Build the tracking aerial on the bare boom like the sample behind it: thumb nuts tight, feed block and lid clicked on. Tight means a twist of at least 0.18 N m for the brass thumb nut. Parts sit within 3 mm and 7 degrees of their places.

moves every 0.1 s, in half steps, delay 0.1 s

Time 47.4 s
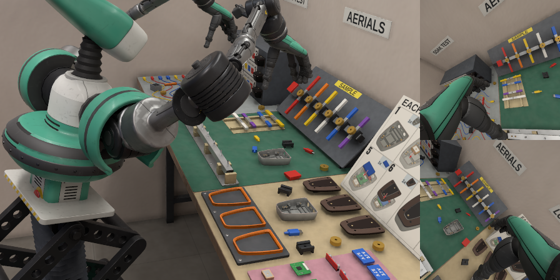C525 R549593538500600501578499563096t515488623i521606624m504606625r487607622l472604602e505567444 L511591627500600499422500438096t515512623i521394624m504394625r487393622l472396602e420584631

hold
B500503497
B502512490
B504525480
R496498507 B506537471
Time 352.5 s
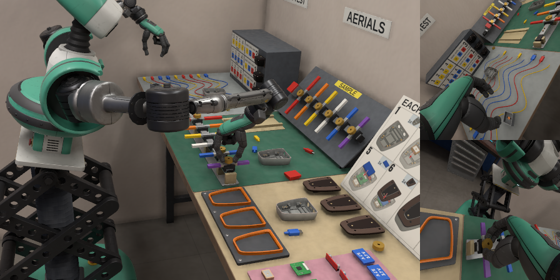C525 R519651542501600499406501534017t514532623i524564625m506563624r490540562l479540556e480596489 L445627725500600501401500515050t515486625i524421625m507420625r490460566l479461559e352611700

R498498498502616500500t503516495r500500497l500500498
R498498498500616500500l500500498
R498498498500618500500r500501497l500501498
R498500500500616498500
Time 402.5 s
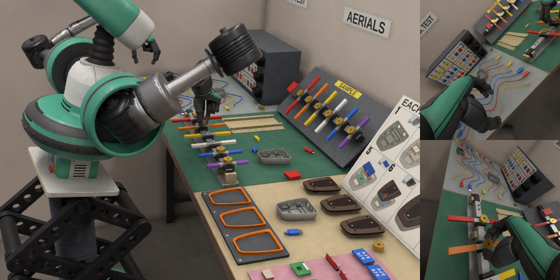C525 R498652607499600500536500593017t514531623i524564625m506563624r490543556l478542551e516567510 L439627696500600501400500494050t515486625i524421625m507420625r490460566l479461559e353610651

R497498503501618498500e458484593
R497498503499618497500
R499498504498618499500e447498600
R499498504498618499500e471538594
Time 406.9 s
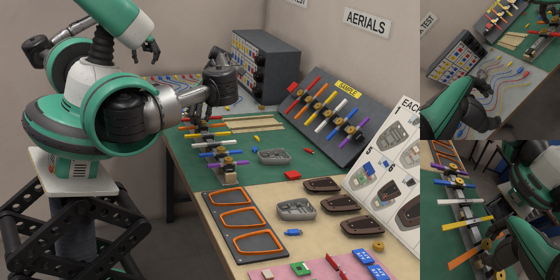C525 R498651608499600501443500418034t515522624i524571626m507571625r490541566l478539559e510601548 L439627696500600501400500494050t515486625i524421625m507420625r490460566l479461559e353610651

hold
Rt500501501i500496500m500498501
R498498499500502500500t500507501i500491500m500493501
R501500498500506500500t500511500i500494500m500489500
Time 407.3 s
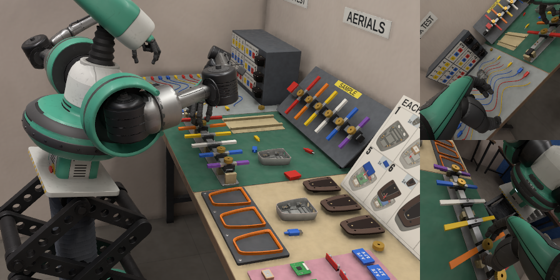C525 R498651608500600501443501418032t515523624i524569626m507570626r490541566l478539559e510601549 L439627696500600501400500494050t515486625i524421625m507420625r490460566l479461559e353610651

R501500498500510500500t500506500i500493500m500494500e504494495
R500500500500514500500t500505499i500499499m500499499
R502500501500528500500t501505498i499495498m499496498
R502500501500546500500t502517495i498490497m499489496r500500498l500500498
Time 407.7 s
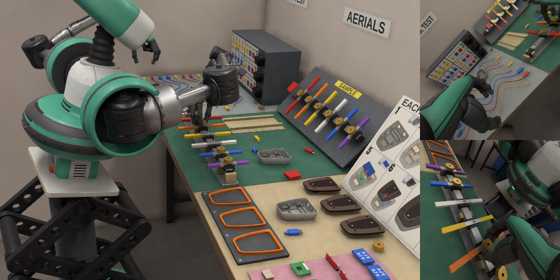C525 R498651608500600500436500423020t515530625i524565626m507565626r490541566l478539559e510600548 L439627696500600501400500494050t515486625i524421625m507420625r490460566l479461559e353610651

R501500498500574500500t503523492i498486496m499486495r500500497l501500497e537504454
R501498496500600500500t504525490i497485495m499486494
R503498497500614500500t504528488i497484494m499486493r500500497l501501498e555496406
R503498499502616501500t505531486i497483493m500485492r500500497l501500498
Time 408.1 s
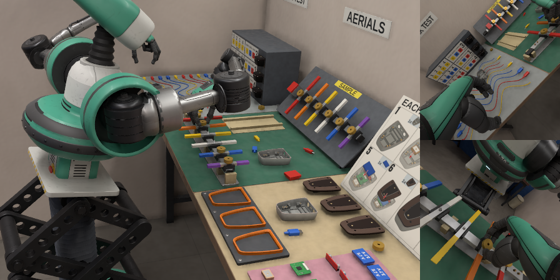C525 R498652608500600500404500472016t514532624i524563625m505562625r490540563l479539556e518602539 L439627696500600500400500494050t515486625i524421625m507420625r490460566l479461559e353610651

R501498498502618501500m500485493l500500498e542482390
R499498497502618501500r500500497l500500498
R499498497500616500500t505530487i497483494l500500498e517456404
R499498497502612501500t505529488m500486494r500501497l500501498
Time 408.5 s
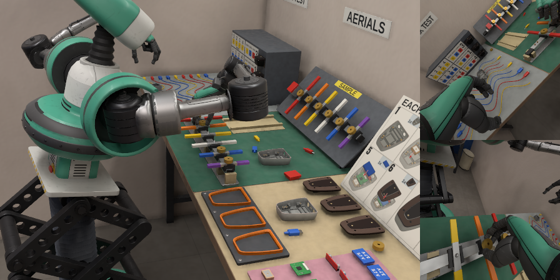C525 R499651608500600500416501554016t514532624i524563625m506562625r491540560l479540554e526598517 L439627696500600500400500494050t515486625i524421625m507420625r490460566l479461559e353610651

R499498497502600501500e488418446
R498498499502584501500t505527489i497484495m500487494l500501499
R498498499502574501500t505526489i497485495m499487494r499501498l500501499
R496498499500570500500t505525490i497486495e442384517
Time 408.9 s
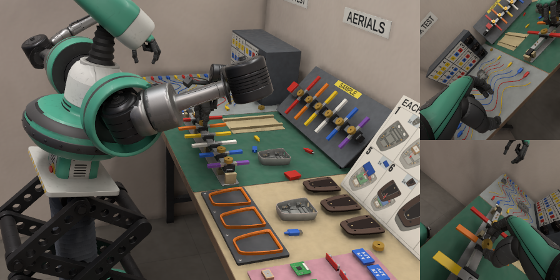C525 R498651608499600500470500595016t514532624i524563625m507562625r491541557l479541552e525583506 L439627696500600501400500494050t515486625i524421625m507420625r490460566l479461559e353610651

R498498499500566500500t505524491m499488495r499501499l500501499
R498498499499564497500i498487495m499489495r500501499e446424529
R496498499499566497500t505524491e481480521
R498500499500582500500e509520527
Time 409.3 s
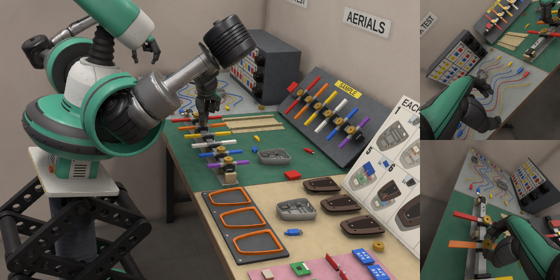C525 R498651607499600500517500599016t514531624i524563625m506562625r490542556l478542551e513563510 L439627696500600501400500494050t515486625i524421625m507420625r490460566l479461559e353610651

R499500502500600500500t505525490i497486495m499488495
R497498503501610498500t506527489i497485495m500487494e487512574
R497498503499616497500t506528488i497484494m500487494
R499498504498618499500t506529488
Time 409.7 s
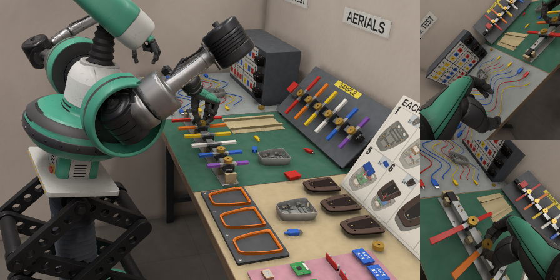C525 R498652607499600501578500562016t514531624i524563625m506562625r490543556l478542551e513565519 L439627696500600501400500494050t515486625i524421625m507420625r490460566l479461559e353610651

R499498504498616499500
R499498504498616499500e480552586
R496498505500618500500e509602576
R498498506500618500500e518630565
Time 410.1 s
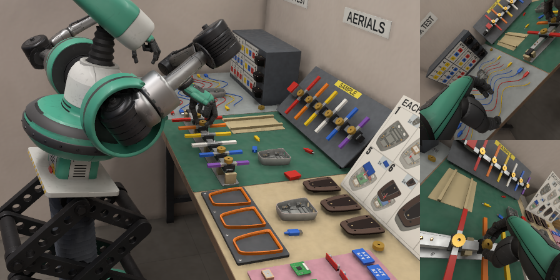C525 R498652608500600502598501482016t513532624i524563625m507562625r490543556l478542551e507571538 L439627696500600501400500494050t515486625i524421625m507420625r490460566l479461559e354610651

R499498502498614499500t507527489i497485495
R499498502497578501500
R497498501497534501500
hold
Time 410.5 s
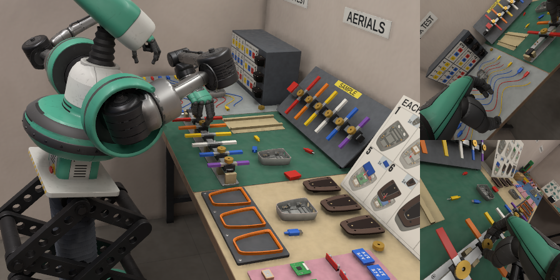C525 R498652608500600501566501425016t514532624i524564626m507563625r490543556l478542551e508589548 L439627696500600501400500494050t515486625i524421625m507420625r490460566l479461559e354610651

hold
R499498502500494500500t505523491i498486495m499489495
R499498502500486500500t502510497i499494498m500495498
R500496500500464500500t500499500i500501500m501500500
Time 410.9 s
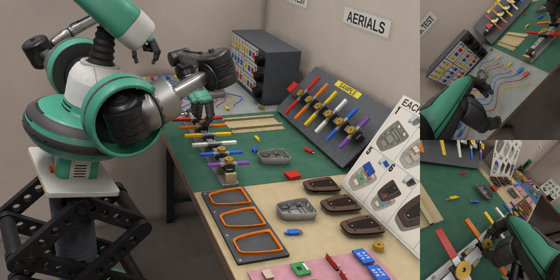C525 R498652608501600501567500426016t515532624i524564626m506562625r490543556l478542551e507590549 L439627696500600501400500494050t515486625i524421625m507420625r490460566l479461559e354610651

R500496500499438502500m500501500e523498473
R500496500499412502500t499498500i500501500m500502500
R500496500500394500500t500498500i500501500m500502500
R500498500500386500500t500495500i500504500m500504500r500500501
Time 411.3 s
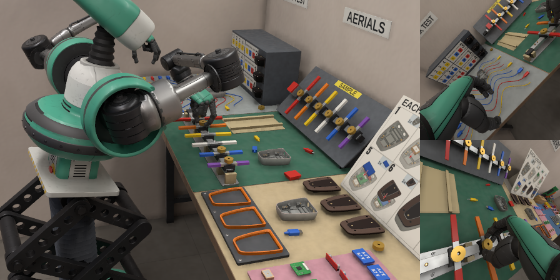C525 R498651608500600501595501467022t515529624i524566626m506566626r490543556l478542551e512589543 L439627696500600500400500494050t515486625i524421625m507420625r490460566l479461559e353610651

R501498498500384500500t500492500i500505500m500506499r500497503l500499501
R500500496500384500500t500494500r500498506l501498505e545496404
R500500496500384500500m500503500r500499504l500498504
R501500496500386500500r500500506l501498506e536512396
